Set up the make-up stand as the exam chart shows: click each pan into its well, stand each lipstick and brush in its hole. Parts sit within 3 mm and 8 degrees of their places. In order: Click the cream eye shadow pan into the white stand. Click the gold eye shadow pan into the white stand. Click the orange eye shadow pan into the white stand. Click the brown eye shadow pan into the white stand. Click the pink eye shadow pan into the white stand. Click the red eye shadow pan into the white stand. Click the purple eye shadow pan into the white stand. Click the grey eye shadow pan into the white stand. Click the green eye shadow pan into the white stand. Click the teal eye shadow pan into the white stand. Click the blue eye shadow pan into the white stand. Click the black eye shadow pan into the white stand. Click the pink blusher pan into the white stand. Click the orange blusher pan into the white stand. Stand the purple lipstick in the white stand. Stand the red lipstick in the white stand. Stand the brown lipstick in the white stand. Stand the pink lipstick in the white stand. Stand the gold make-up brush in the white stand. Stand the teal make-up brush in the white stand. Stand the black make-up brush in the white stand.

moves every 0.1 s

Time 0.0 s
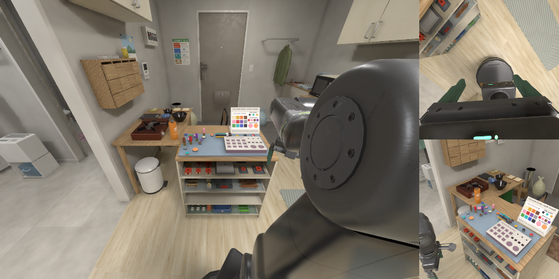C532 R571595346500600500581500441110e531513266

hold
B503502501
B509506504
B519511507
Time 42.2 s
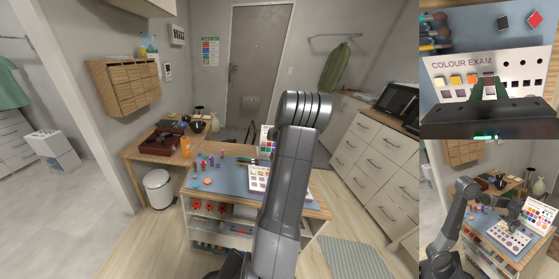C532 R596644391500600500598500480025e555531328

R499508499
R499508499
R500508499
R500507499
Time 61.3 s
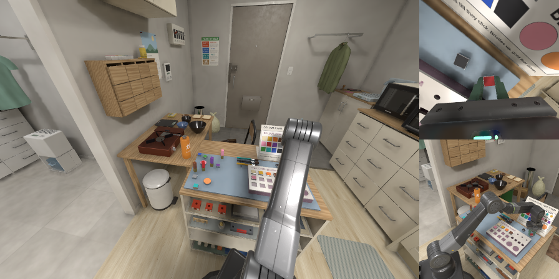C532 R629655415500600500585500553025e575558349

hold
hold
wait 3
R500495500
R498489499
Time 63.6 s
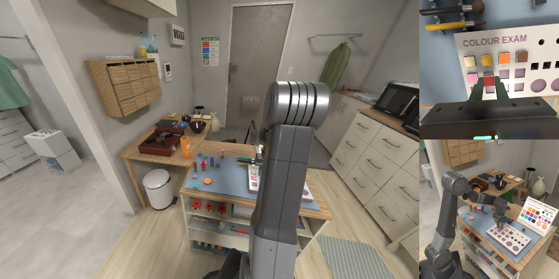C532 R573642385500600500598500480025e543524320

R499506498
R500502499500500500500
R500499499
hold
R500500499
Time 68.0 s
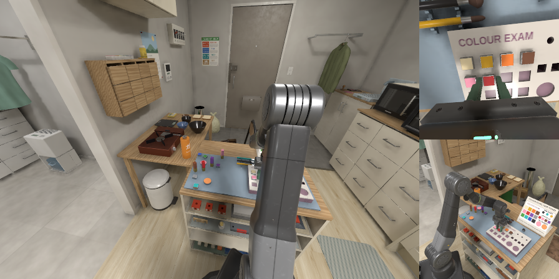C532 R573648384500600500598500479031e544526323

R499494499
R498489500
R490488505500504500500
R481490510500509500500
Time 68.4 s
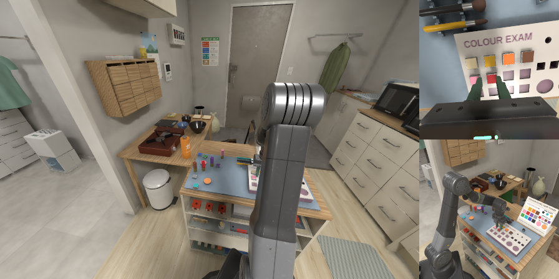C532 R570644386500600500597500475031e542525322

R472494516500517500500
R467497519500524500511
R465500520500528500500
R464500521501530500500
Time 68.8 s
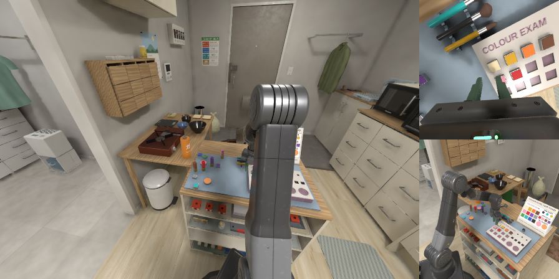C532 R558643393501600500585499447031e537526325

R464501521501530501500
R464501521500530501500
R464503521500530500500
R463503521501530500500
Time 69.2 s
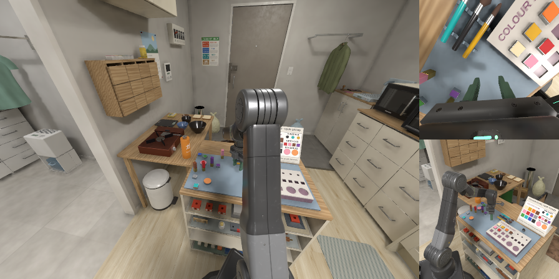C532 R540645404501600499549499413042e530530330

R464503520501529500500
R465502520500529501500
R465503521500529501500
R465503520501529500500
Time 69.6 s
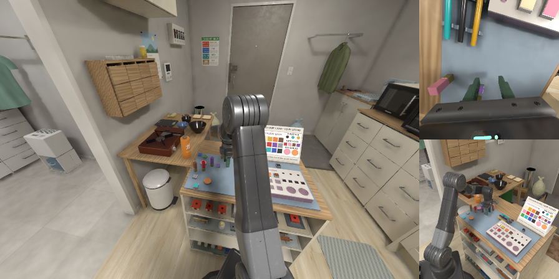C532 R525646414500600499507499400042e523535336

R468504518501524500500
R474505515501518500500
R484506509500510501500
R492506504
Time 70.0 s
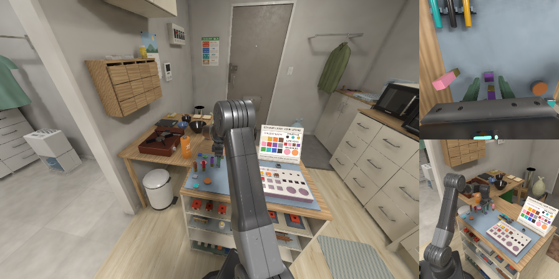C532 R516649419500600499485499401042e518540341

R498504501
R499501499501500500500
hold
hold
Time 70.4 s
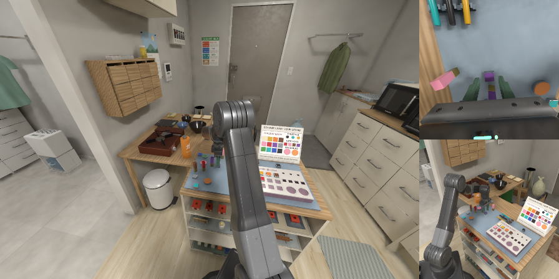C532 R515649420500600500485500401042e517540342

R501504499
R500509498
R500511498
R500509498
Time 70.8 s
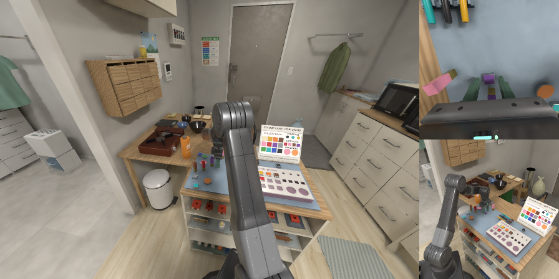C532 R515653419500600500485500401042e517541343

R501506499
R500503499
R500501499
hold
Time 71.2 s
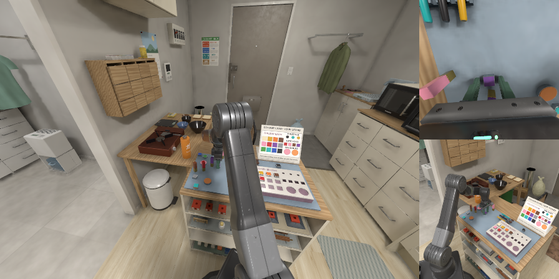C532 R515655419500600500485500401042e517542344

R500499499500500500460
R500499499500500500460
R500500499500500500460
R501500499500500500467
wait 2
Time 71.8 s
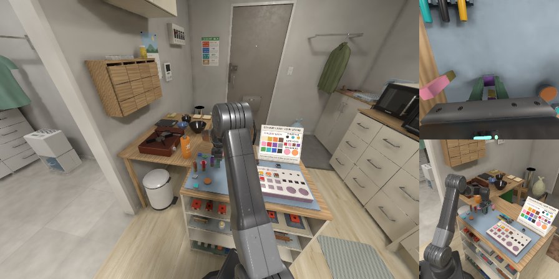C532 R515655419500600500485500401025e517542344

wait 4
R501494499
R503487497
R514482492
R526481485
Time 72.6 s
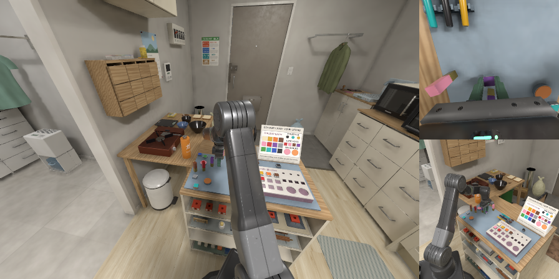C532 R518651418500600500485500401025e518540342

R538483479500501500500
R546485474
R550488472500501500500
R550490472500501500500
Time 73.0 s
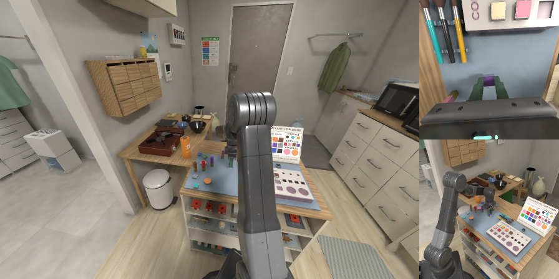C532 R536645408500600500484500401025e528532333

R550491473500502499500
R550492473
R550493472
R550493472500501500500
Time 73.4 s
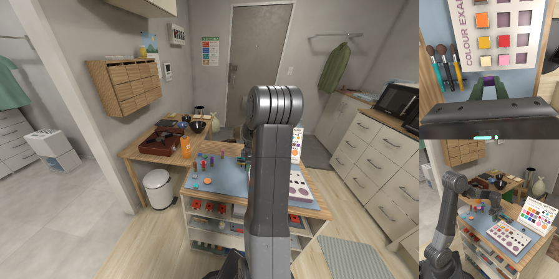C532 R555642398500600500482500402025e537527325

R551494472500502500500
R549496473
R543500476
R534505481
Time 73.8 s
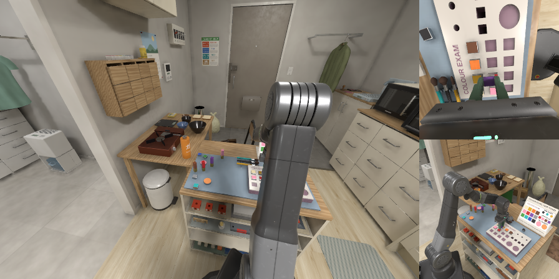C532 R578640385499600500480500402025e545525320

R520508488499501499500
R508509495
R502506498
hold
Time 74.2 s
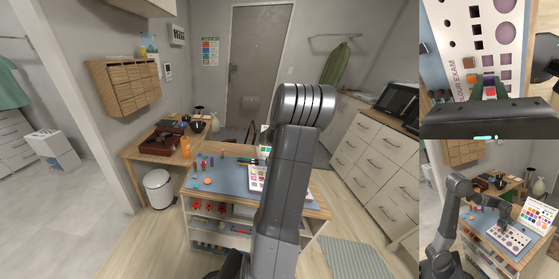C532 R583644382500600499479500402025e548526321

hold
hold
R499503499501500500500
R499507500
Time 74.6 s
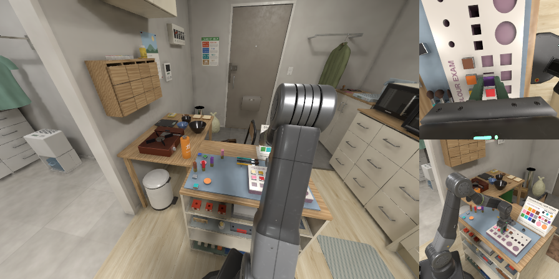C532 R583645382500600500479500402025e548526321

R499508500
R500507499
R500507499
R500508499
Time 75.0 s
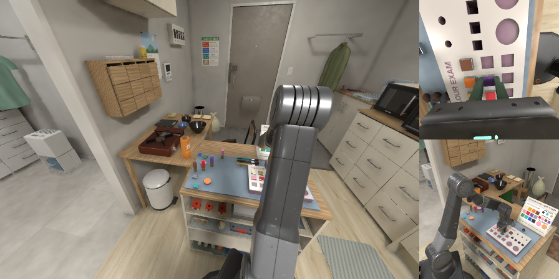C532 R583648382500600500479500402025e548527323

R499508499
R500510499
R500510499
hold
hold
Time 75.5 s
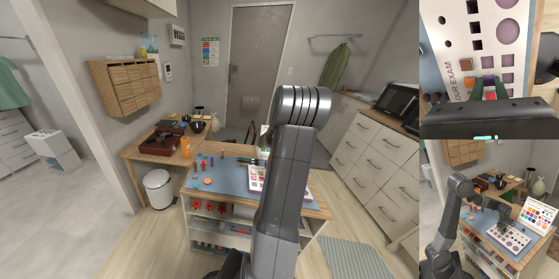C532 R583648383500600501479501402025e549527324

R500503499
R500498499
R500497499
R500496499
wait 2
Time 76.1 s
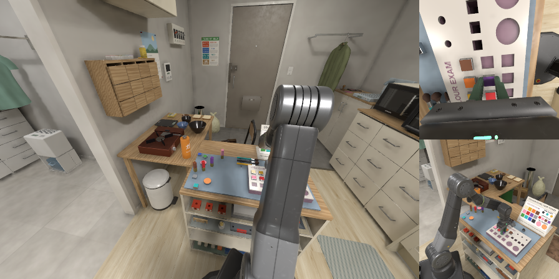C532 R583648382500600501479501402025e548527323

hold
hold
R500497499
R500498499
hold
hold
R500498499500500500510
R500498499500500500506
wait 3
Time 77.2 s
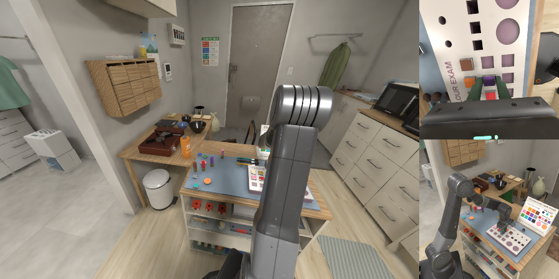C532 R583648382500600501479501402031e548527323

hold
hold
hold
R499494499
R497489499
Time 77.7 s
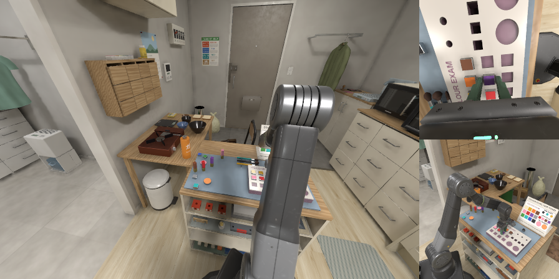C532 R583646382500600500479501402031e548527322

R487488501
R475490502
R463493504
R454496505500501501506
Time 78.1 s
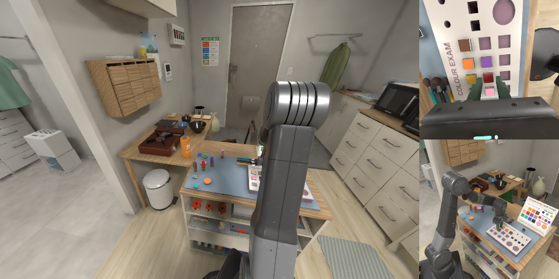C532 R571643384500600500479500402031e543524320

R449499505
R448500505500501500500
R448501506
R448501506500501500500
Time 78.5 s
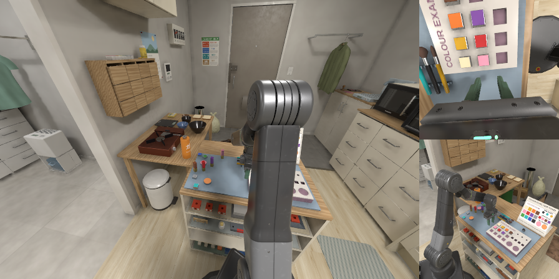C532 R549643387501600500478500402037e534524319

R448502505500501501500
R448502505500501501500
R448502506
R448502506500501501500
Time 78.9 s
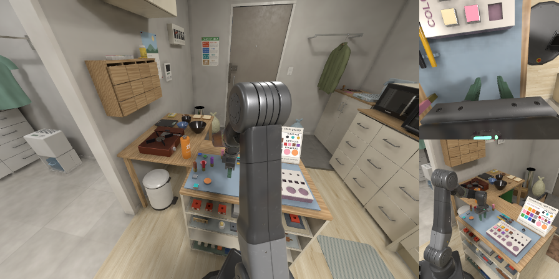C532 R526644390501600500477500403037e525524320

R448502506
R449502505501501501500
R449501506501501500500
R448502506500502500500
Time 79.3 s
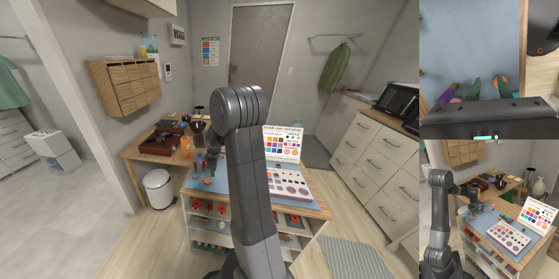C532 R504645393501600500475501403037e515527322

R448503506
R451503505500501501500
R457503505
R466505504
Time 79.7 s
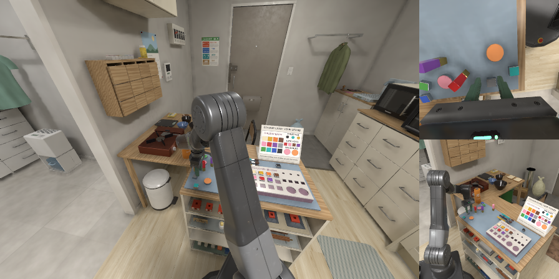C532 R484647396501600500473500404037e505531325

R479506502
R491507500
R497504500
hold
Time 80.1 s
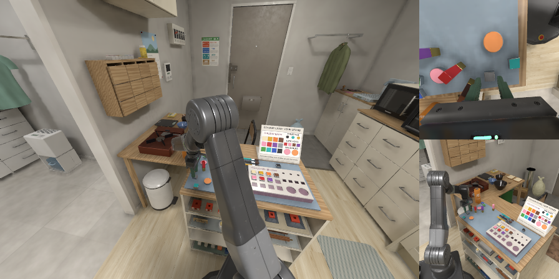C532 R479649396500600500473500404037e502533327

hold
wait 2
R501504498
R501509498
R501511498
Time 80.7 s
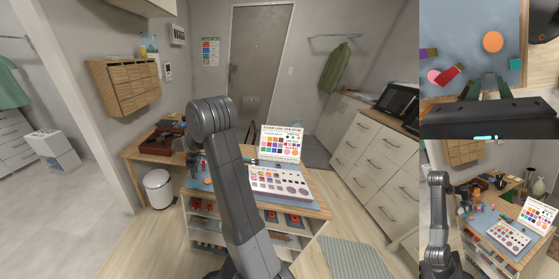C532 R480652396500600500473500404037e501534328

R501509499
R500506499
R500504500
hold
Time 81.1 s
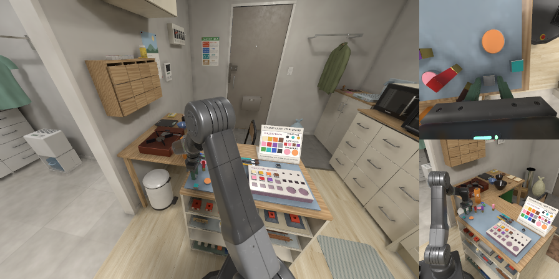C532 R480655396500600500473500404037e500535329

R501500499
R501500499500500500463
hold
hold
hold
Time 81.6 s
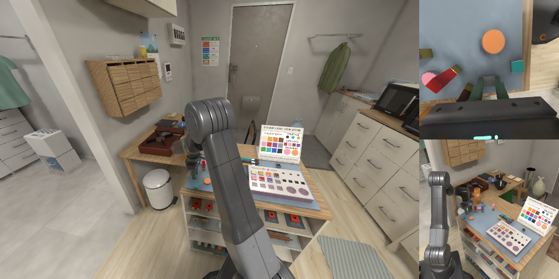C532 R480655396500600500473500404025e500535329

hold
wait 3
R501493499
R504487499
R517483497
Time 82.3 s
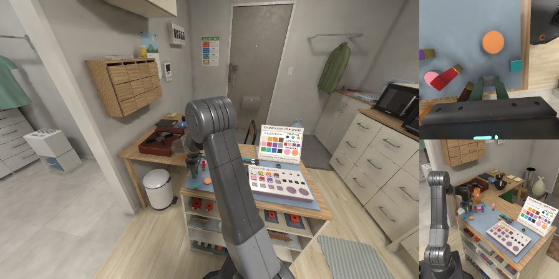C532 R480653396500600500473500404025e501534328

R531483495
R544485494
R552488493500499500500
R556491492
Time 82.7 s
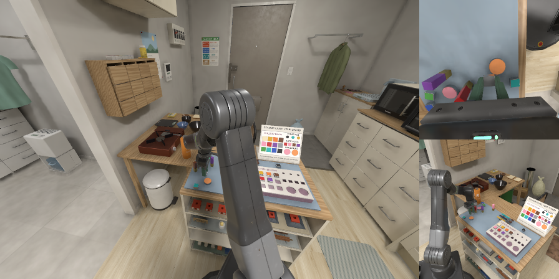C532 R497646394499600500474500403025e511528323

R557493492500499499500
R557494492500499499500
R557494492
R557495492500499500500
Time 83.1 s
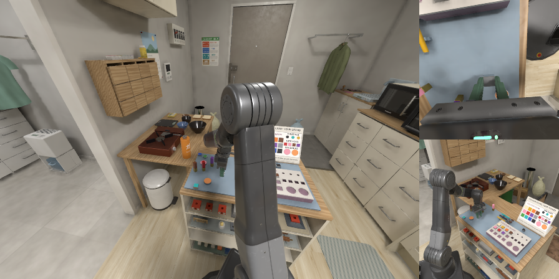C532 R522644390500600500475500403025e522525320

R557495492
R557495492500499499500
R557494492
R557495492500499499500
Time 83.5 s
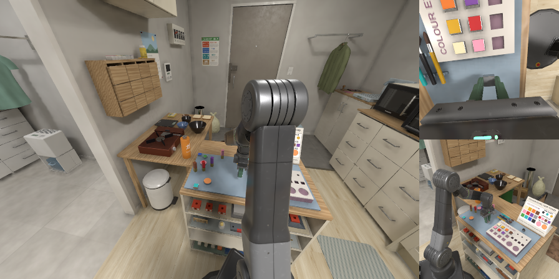C532 R546642387500600500477500403025e532523318

R557495492
R556495492500499499500
R556495492500498499500
R557497492
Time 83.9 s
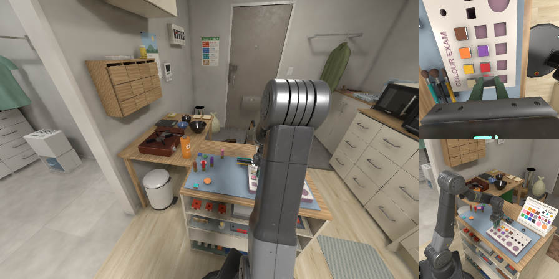C532 R570640383500600500479500402025e542523317

R556499492
R549503493
R539506494500499500500
R523509497
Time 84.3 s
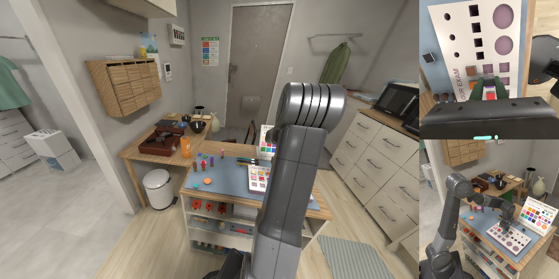C532 R591641380499600500479500402025e551525320

R510510498
R502506499
R500502499
hold
